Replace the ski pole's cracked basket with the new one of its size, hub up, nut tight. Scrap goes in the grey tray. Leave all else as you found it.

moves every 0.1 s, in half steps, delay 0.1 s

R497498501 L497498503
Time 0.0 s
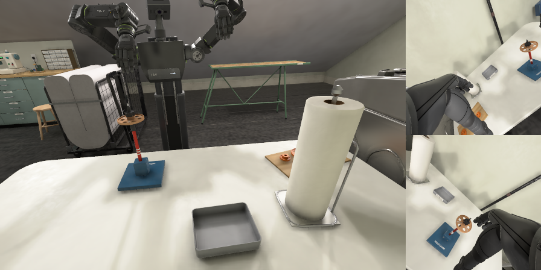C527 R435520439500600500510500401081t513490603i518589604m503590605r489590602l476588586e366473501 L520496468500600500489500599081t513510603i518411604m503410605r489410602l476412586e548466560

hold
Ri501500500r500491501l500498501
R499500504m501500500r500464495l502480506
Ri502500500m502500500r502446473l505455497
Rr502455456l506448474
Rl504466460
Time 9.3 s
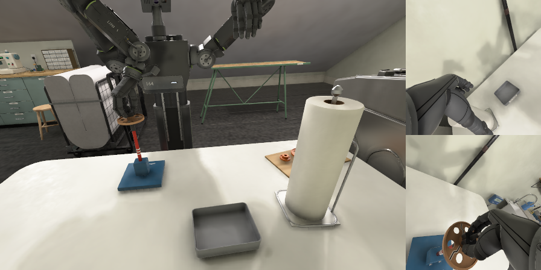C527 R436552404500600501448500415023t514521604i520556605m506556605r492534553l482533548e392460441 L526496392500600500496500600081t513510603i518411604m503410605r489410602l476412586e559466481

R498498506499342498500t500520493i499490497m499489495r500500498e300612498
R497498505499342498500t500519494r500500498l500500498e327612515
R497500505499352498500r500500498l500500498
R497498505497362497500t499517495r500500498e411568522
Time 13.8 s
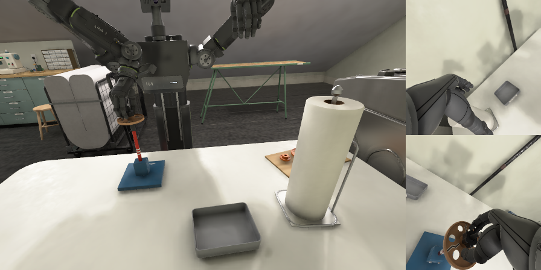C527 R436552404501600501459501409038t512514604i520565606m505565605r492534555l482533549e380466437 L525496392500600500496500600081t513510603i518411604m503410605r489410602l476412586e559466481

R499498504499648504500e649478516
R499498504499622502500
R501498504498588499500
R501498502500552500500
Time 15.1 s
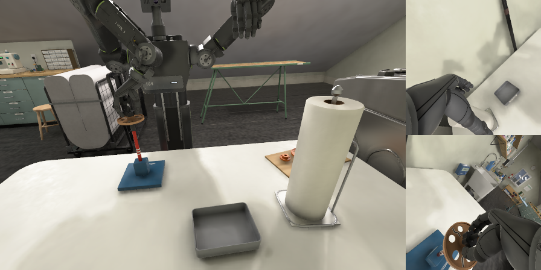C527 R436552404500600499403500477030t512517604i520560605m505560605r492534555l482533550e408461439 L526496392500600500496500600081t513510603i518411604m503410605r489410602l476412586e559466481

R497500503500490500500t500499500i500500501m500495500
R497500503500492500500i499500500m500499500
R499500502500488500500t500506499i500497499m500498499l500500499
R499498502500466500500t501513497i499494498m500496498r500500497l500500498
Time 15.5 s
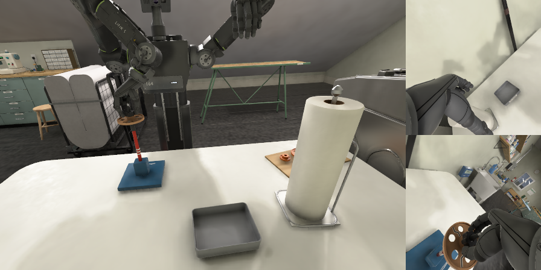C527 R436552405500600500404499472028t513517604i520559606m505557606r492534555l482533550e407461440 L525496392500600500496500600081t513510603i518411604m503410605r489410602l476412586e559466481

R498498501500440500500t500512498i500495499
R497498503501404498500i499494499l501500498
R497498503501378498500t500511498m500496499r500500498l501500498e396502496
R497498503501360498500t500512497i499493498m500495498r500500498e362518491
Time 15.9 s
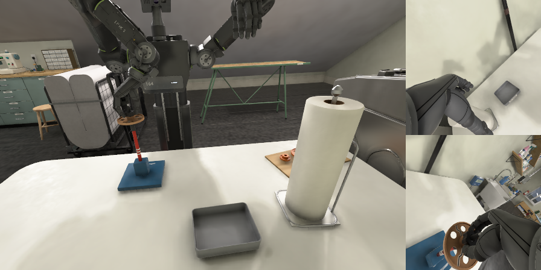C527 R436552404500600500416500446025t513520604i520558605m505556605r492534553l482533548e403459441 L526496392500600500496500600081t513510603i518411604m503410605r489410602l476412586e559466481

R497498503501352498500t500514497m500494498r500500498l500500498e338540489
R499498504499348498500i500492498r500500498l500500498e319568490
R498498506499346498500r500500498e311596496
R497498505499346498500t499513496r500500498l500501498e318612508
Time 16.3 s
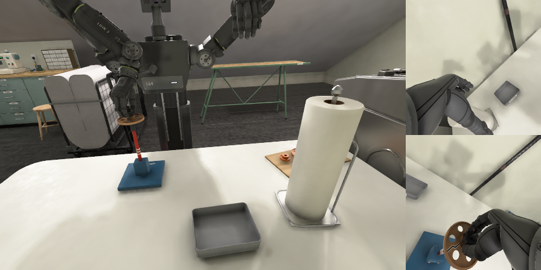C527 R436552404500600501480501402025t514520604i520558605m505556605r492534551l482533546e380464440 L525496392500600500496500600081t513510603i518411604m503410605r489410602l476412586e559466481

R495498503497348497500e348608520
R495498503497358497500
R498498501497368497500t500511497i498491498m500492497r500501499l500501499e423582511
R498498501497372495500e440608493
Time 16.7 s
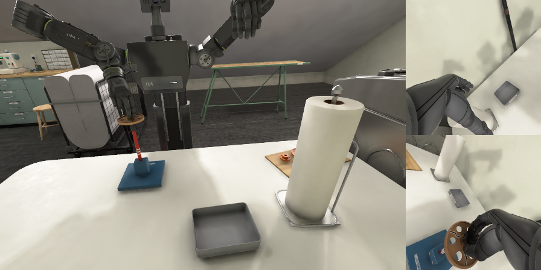C527 R436552405499600502560502420024t513522604i521559605m505558605r492534549l482534544e355479441 L525496392500600500496500600081t513510603i518411604m503410605r489410602l476412586e559466482

R498498501499370496500e460630473
R496498501501364496500
R496498501501356496500i499492498r500501499l500501499
R497498503503350495500e553562439
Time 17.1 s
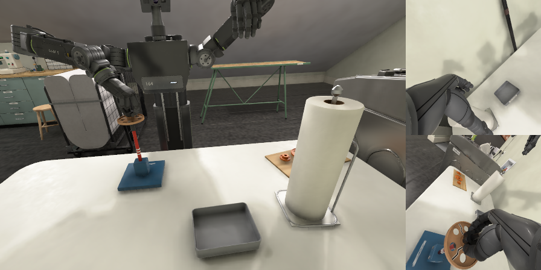C527 R436552404498600500598502479024t513522604i520559605m506557605r492535548l482534543e348496439 L525496392500600500496500600081t513510603i518411604m503410605r489410602l476412586e559466482

R497498503503346495500e580538432
R497498503505356495500e593500437
R499498504505382497500e589470453
R499498504502416499500e576448470
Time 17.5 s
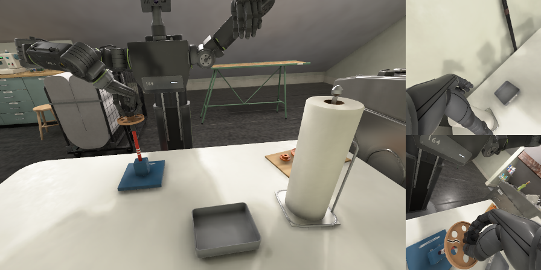C527 R436552404499600499582501558024t513522604i520559605m506557605r492536547l482535542e357503429 L526496392500600500496500600081t513510603i518411604m503410605r489410602l476412586e559465482

R499496502502452501500
R499496502500478500500
R499496502500492500500
Rt498508498i499496499m499495499
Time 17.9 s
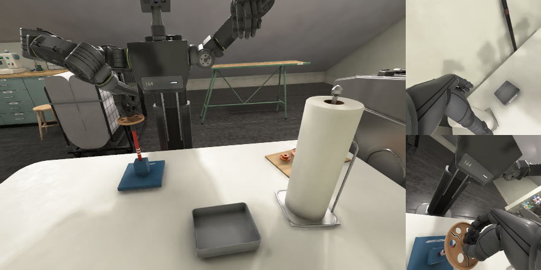C527 R436552404500600500555500583023t513521604i520557605m506556604r492536547l482535542e366497426 L525496392500600500496500600081t513510603i518411604m503410605r489410602l476412586e559466482

hold
R499498502t498507499m500496499
R499498502500502500500t500503500i500498500m500498499
R499498502500506500500t501500500i501500500m501500500
R499498502500508500500t500499500i500501500m500501500
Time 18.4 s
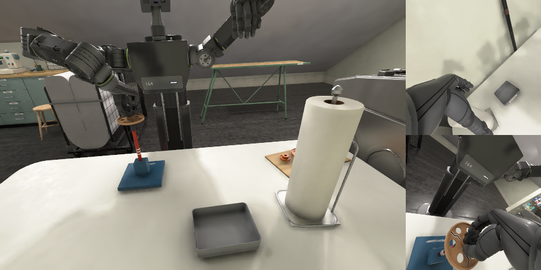C527 R436551404500600500554500584024t513521604i520557605m505556605r492536547l482535542e367497425 L525496392500600500496500600081t513510603i518411604m503410605r489410602l476412586e559466482

R499498502500510500500t500499500i500502500m500502500
R499498502500528500500t500498500i499503500m500503500e485490511
R499500502500550500500t500496500i500505500m500505500
R497500503500586500500t500495500i500505500m500505500r500498502l500499501
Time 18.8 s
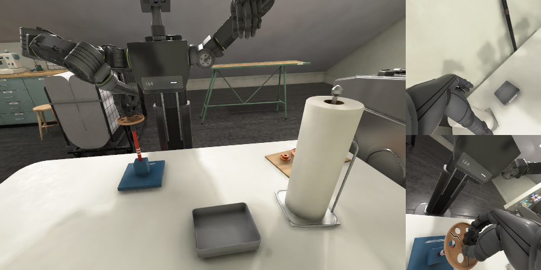C527 R436551404500600500560500580028t513519604i520560605m505559605r492536547l482535542e365497426 L525496392500600500496500600081t513510603i518411604m503410605r489410602l476412586e559466482

R495500503498618499500m500504500r500499505l500498504e430468556
R495498503498640499500t499498500r500499504l501497504e425462567
R497496503499648498500r500500503l501499505
R501494504499636496500m500501500r500500502
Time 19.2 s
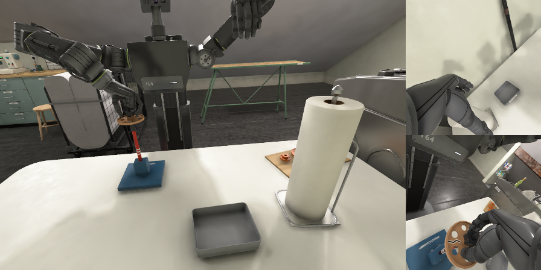C527 R436552404498600500594502535037t513514604i520564605m505564605r492534551l482533546e356492434 L525496392500600500496500600081t513510603i518411604m503410605r489410602l476412586e559466482

R503494505500614494500e511398554
R505496505499596496500r500500502l500500502
R501498504499586498500e579368545
R497498503501580498500r500500502e573396536
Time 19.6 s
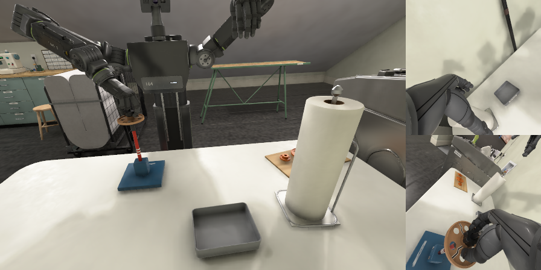C527 R436552404499600501594501467038t513514604i520565605m505565605r492534553l482533549e355477443 L525496392500600500496500600081t513510603i518411604m503410605r489410602l476412586e559466481

R497496505501576498500e541450517
R499498504501574498500e505500495
R499496502499576498500e483536477
R499498498496594499500e489554456
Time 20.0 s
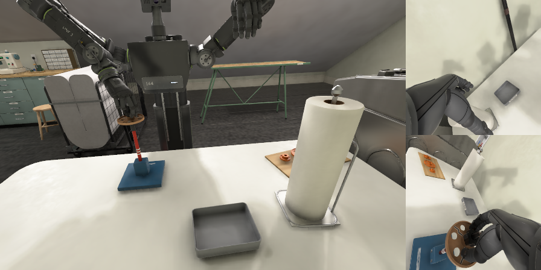C527 R436552405499600502572502430038t512514604i520565605m505565605r492534555l482533550e363466447 L526496392500600500496500600081t513510603i518411604m503410605r489410602l476412586e559465481

R499496498496620499500
R501496498496640499500
R502496501498650499500e628470459
R503498503498654501500e668440484
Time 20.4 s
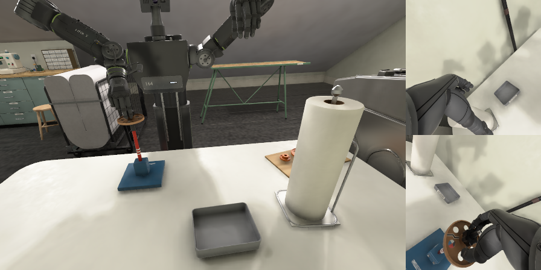C527 R435552404501600501519501402038t512514604i520565605m505565605r492534555l482533550e365471440 L525496392500600500496500600081t513510603i518411604m503410605r489410602l476412586e559465481

R501498504497656503500e681438502
R499498504497656503500e673454510
R498498506499656504500e661470517
R499496504499634502500e628486515
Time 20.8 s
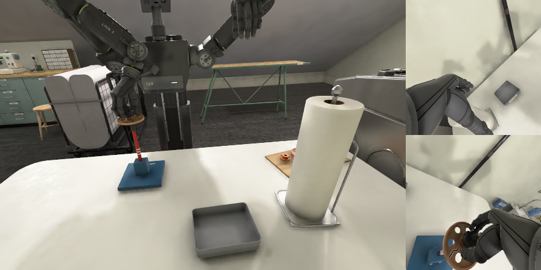C527 R436552404501600500438501421038t512514604i520565605m505565605r492534555l482533550e391462438 L526496392500600500496500600081t513510603i518411604m503410605r489410602l476412586e559466481

R501496504499604502500
R501498502500564500500e537512491
R499498504500534500500
hold
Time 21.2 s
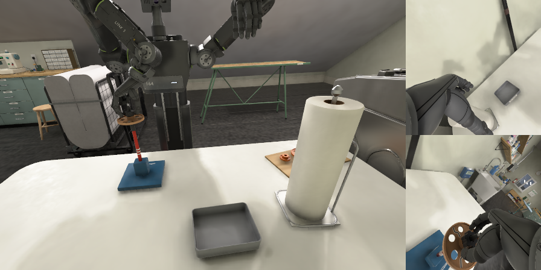C527 R436551404500600499404500473038t512514604i520565605m505565605r492534555l482533550e407461440 L526496392500600500496500600081t513510603i518411604m503410605r489410602l476412586e559465481

R499500504
hold
hold
R498500501500496500500t500504500i500496500m500495500
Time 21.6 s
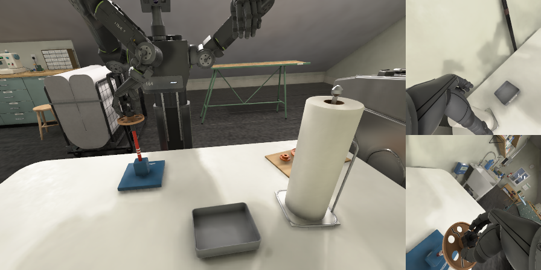C527 R436551405500600500402500479038t512514604i520565605m505565605r492534555l482533550e407462439 L525496392500600500496500600081t513510603i518411604m503410605r489410602l476412586e559465482

R498498501500494500500t500505500i500495500
R498498501500492500500i500495500m500495500
R498498501500490500500t500504500i500495500m500495500e504494507
R497500503500490500500t500499500i500495500m500495500e506492508
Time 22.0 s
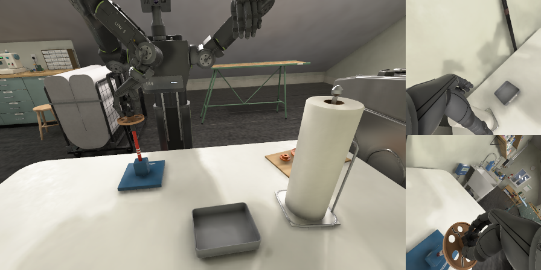C527 R436551405500600500403499477030t513517604i520560605m505560605r492534555l482533550e407462439 L526496392500600500496500600081t513510603i518411604m503410605r489410602l476412586e559465481

R497500503500490500500i500495500m500495500
R497500503500490500500i500495500m500500499
R498498501500486500500t500503500i499499500m500498499
R498498501501466498500t501510499i499497499m500496499r500500499l500500499
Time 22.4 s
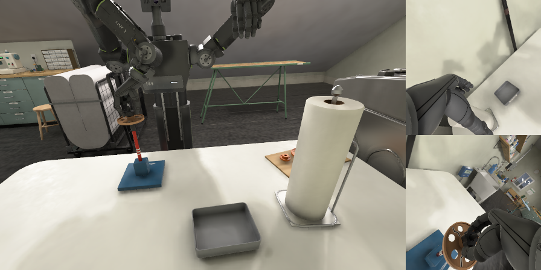C527 R436551405499600500404499472027t512517604i521556606m505556606r492534555l482533550e408461440 L525496392500600500496500600081t513510603i518411604m503410605r489410602l476412586e559465481

R499498502501440498500t501515497i499495498m500493498r500500497l500500498
R498498501500406500500t501511498m500495498
R498498501500378500500t501511498i499494499m500493498l501500498e404498502
R499498502500360500500t501512497i499493498r500500498l501501498e371512497
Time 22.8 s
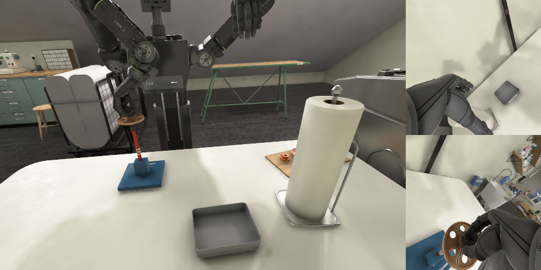C527 R436551405500600500416500446023t512520604i520555605m505555605r492534553l482533548e403459441 L526496392500600500496500600081t513510603i518411604m503410605r489410602l476412586e559465481

R499498502501352498500t501513497i499492498m500493498r499500498e332542485
R501498504499348498500t501514496m500492497r499500498l500500498e315570487
R501498504499348498500i499492498r500500498l500500498e304602490
R501498504499348498500r500500498e317614506
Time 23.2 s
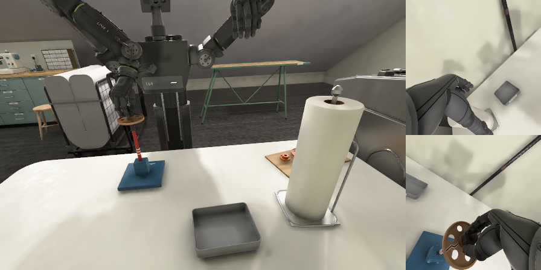C527 R436551404500600501481501402022t512521604i520555605m505555605r492534551l483534546e380463440 L525496392500600500496500600081t513510603i518411604m503410605r489410602l476412586e559466481

R498498506499350498500r500501498l500500498e345614517
R498498506499356498500
R498498506497364497500e423584511
R501498504497368495500t503511498i499489497m500490497r500501499l500501499e444606492
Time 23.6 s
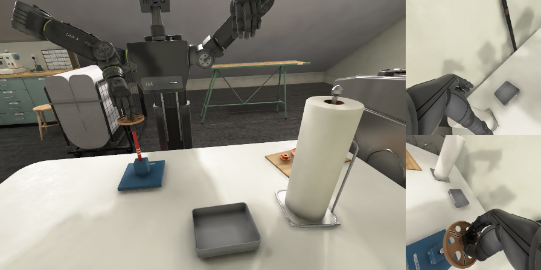C527 R436551404499600502560502420021t512522604i520556606m505556605r492535548l482534544e354480441 L525496392500600500496500600081t513510603i518411604m503410605r489410602l476412586e559466482

R499498504499368496500
R499500504503362497500
R498500506503356497500
R498500508505350497500e556566434
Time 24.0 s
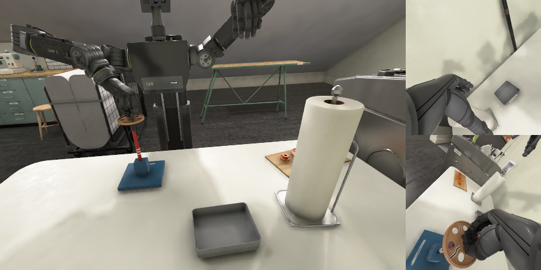C527 R436551404498600499598502481021t512522604i521556606m505556606r492536547l482534543e348495439 L526496392500600500496500600081t513510603i518411604m503410605r489410602l476412586e560466482

R498500508505346495500e580534432
R497498510505358497500e593500437
R496498509505384497500e589472453
R496498507504420499500e572458471
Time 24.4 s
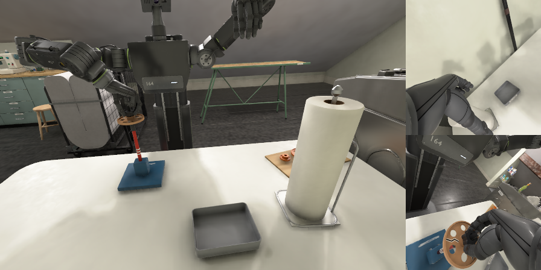C527 R436551404499600499580501559021t511522604i521556606m505556606r492536547l482534543e358502429 L526497392500600500496500600081t513510603i518411604m503410605r489410602l476412586e559465482

R494498507504454501500e550462484
Rt505513496i498491497m499491496r500501499l500501500
hold
hold
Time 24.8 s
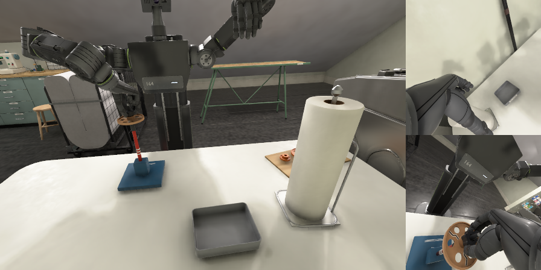C527 R437551404500600500555500584021t510521604i520555605m505555605r492536547l482535543e366497426 L526496392500600500496500600081t513510603i518411604m503410605r489410602l476412586e559465482

hold
R493498504502504501500t505511497i499493498m501493497
R493498504502508501500t502504499i500497499m500497499
R493498504502510501500t500499500i500501500m500501500
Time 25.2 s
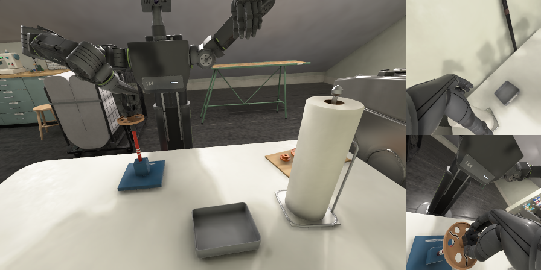C527 R437551404500600500555500584022t510521604i519555605m504555605r492536547l481535543e367496426 L526496392500600500496500600081t513510603i518411604m503410605r489410602l476412586e559465482

R495498505501514502500t500499500i500501500
R495498503501532502500t501498500i500502500m500501500
R497498503501558502500t501498500i500502500m500501500e465490522
R497500503502594501500t502495500i500506500m500505499r500499501e444476541
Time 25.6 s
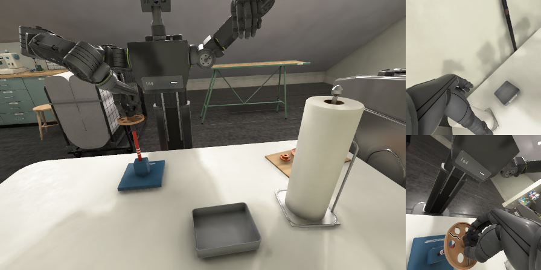C527 R436551404500600500564500577026t510519604i520557605m504558606r492536547l481535543e365496427 L525496392500600500496500600081t513510603i518411604m503410605r489410602l476412586e559465482

R497500503500626500500t502494500i500508499m501507499r500498503l500498502
R499498504501648498500t502496500i500508499m501508499r500499503l501497503e429458568
R501496504501652496500i500506499m501503500r500499505l500499503
R503494505502632494500i500502500l500500502
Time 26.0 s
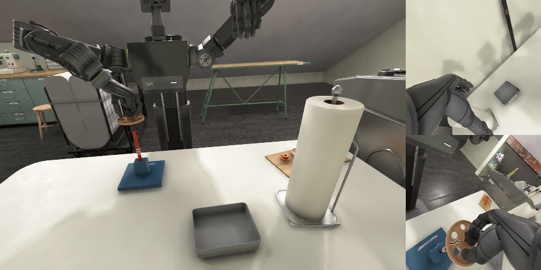C527 R435552404498600499598503520040t512514604i520566605m505566605r492535550l482533545e355491435 L525496392500600500496500600081t513510603i518411604m503410605r489410602l476412586e559466482

R505494505502606494500t501500501i500499501l500500502e516400550
R503496505501586496500i500497501r500500502
R501496504501576498500e576378541
R499496504501572498500r500500502l500500501e572402533
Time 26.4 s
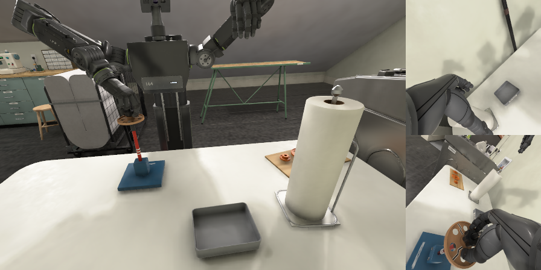C527 R436552404500600500592501461039t513513605i520565605m505565605r492534553l482533547e355477443 L525496392500600500496500600081t513510603i518411604m503410605r489410602l476412586e559466481

R497498505501572498500l500500501e547444518
R498498506501574498500l500500501e511494499
R499498502499576498500r500499501l501500502e489528480
R501498498498586499500e485552461
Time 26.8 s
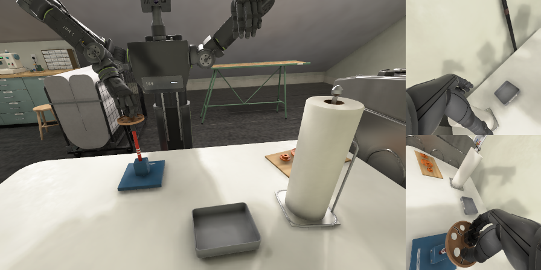C527 R436552405500600502569501428039t513514605i520565605m505565605r492534555l482533548e363465447 L526496392500600500496500600081t513510603i518411604m503410605r489410602l476412586e559465481

R499496496498610499500e509556442
R501496498498634499500
R500496500496650499500e613484449
R501498504498656501500e667438479
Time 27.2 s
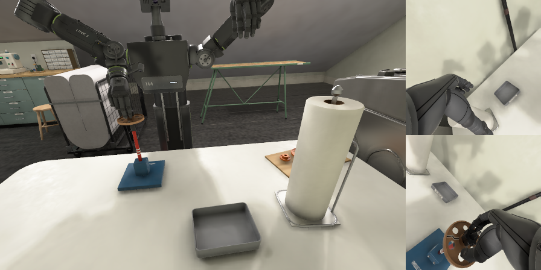C527 R436551404501600502514502401039t513514605i520565605m505565605r492533555l482533550e363472440 L525496392500600500496500600081t513510603i518411604m503410605r489410602l476412586e559465481

R501498504497658503500e684430498
R499498504497660503500e683442512
R499496504497662503500e671462520
R499496504499650502500e642482516
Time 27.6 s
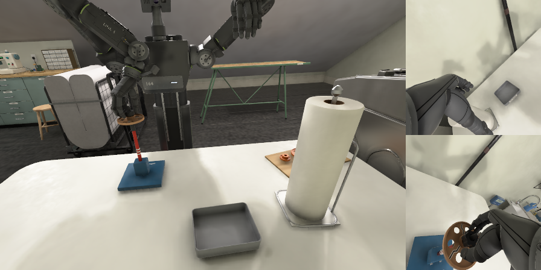C527 R436551404501600500433501426039t513514605i520565605m505565605r492533555l482533550e389463438 L526496392500600500496500600081t513510603i518411604m503410605r489410602l476412586e559465482

R501496502499622502500
R501498502500586500500
R501500502500550500500
R499500504
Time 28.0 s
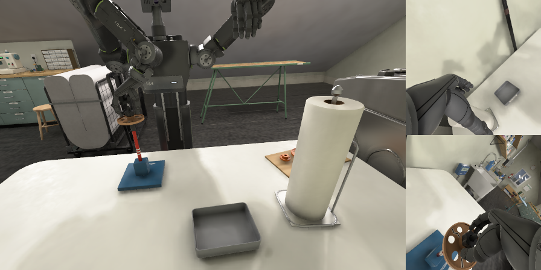C527 R436551404500600500402500482039t513514605i520565605m505565605r492533555l482533550e407462439 L526496392500600500496500600081t513510603i518411604m503410605r489410602l476412586e559465481

hold
hold
hold
R498498501500498500500t500502500i500498500m500499500
R498500501500494500500t500506500i500495500m500496501
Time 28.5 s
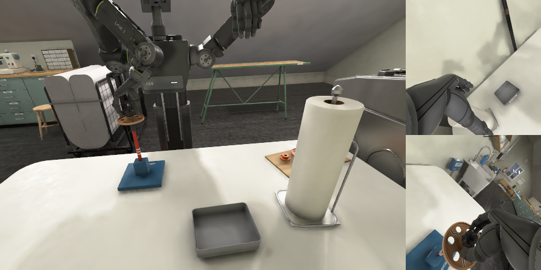C527 R436551405500600500401500488039t513514605i520564605m505565605r492533555l482533550e408462439 L526496392500600500496500600081t513510603i518411604m503410605r489410602l476412586e559465482

R498500501500492500500i500495500
R497500503500490500500t500506500i500495500m500495500
R497498503500490500500t500505500i500495500m500494500
R498498501500490500500t500503500i500495500m500494500
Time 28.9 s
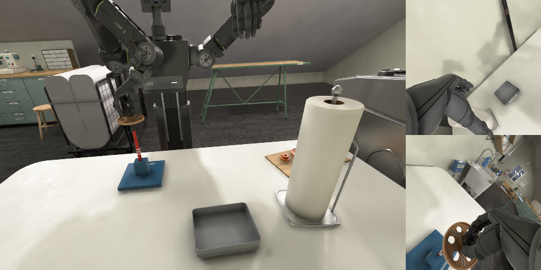C527 R436551405500600500401500484028t513519605i520559605m505560606r492533555l482533550e408462439 L526496392500600500496500600081t513510603i518411604m503410605r489410602l476412586e559465481

R498498501500490500500t500500499i500494500m500494500
R498500501500488500500t500505499i500498499m500498499
R498500501498466499500t501512497i499496498m500497498r500501498l500500499
R499498502499440498500t501518496i499494498m500495497r500500497l500500498
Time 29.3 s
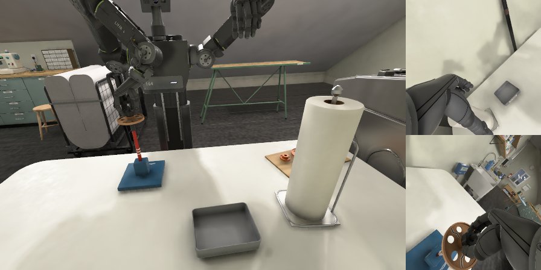C527 R436551405499600500403499477025t513519605i520556606m505557606r492533555l482533550e407462439 L525496392500600500496500600081t513510603i518411604m503410605r489410602l476412586e559465481

R498498501501404498500t501513497i499495499m500496498
R498498501500376500500i500494499r500500498l501500498e415488509
R498498501500356500500t501513497i499493498m500494498r500500498l501500498e378504501
R499498504500348500500t501515496i499492498r500500498e347526493
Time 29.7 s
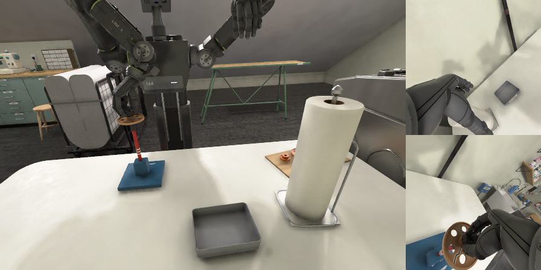C527 R436551404500600500428500431023t513521605i520557605m505557605r492534552l483533548e400459441 L526496392500600500496500600081t513510603i518411604m503410605r489410602l476412586e559465481

R499498504501344498500m500494498r500500498l500500498e317560489
R499498504501344498500r500500498l500500498e306590493
R498498506499344498500m500493498r500500498e311610504
R497498505497346497500r500500498l500500498e338608518
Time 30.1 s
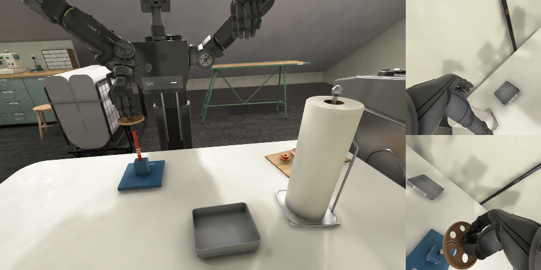C527 R436551404500600502506502400022t512523604i519557605m505557605r492534550l483533545e374466440 L525496392500600500496500600081t513510603i518411604m503410605r489410602l476412586e559466481

R497498505497356497500
R497498503497366497500e421570517
R499498504499374498500t502511497i499489497m500491497r499501499l500501499e439596496
R499498502499372496500e452628477
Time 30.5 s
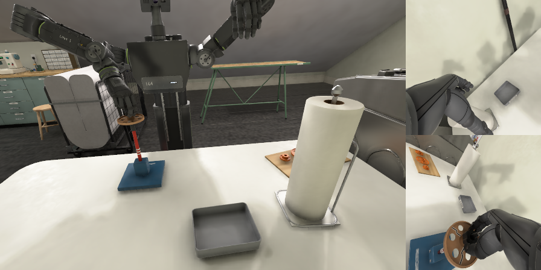C527 R436551404498600501576502435022t512524604i519559606m505559606r492533548l482533544e353480442 L525496392500600500496500600081t513510603i518411604m503410605r489410602l476412586e560465482

R497498503501368496500
R497498503503358497500
R497498505505350497500
R498498508505344495500r500501499l500501500e574548430
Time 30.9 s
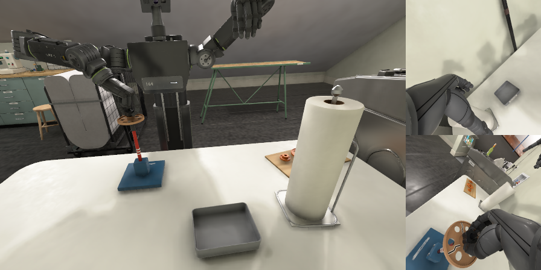C527 R436551404497600499600503503022t513524604i520558605m505558605r491534548l482534543e348498438 L526496392500600500496500600081t513510603i518411604m503410605r489410602l476412586e559466482

R496498507505348495500e592512433
R496498507505374495500e590480447
R496498507505406497500e581452465
R495498505504444499500e556454482
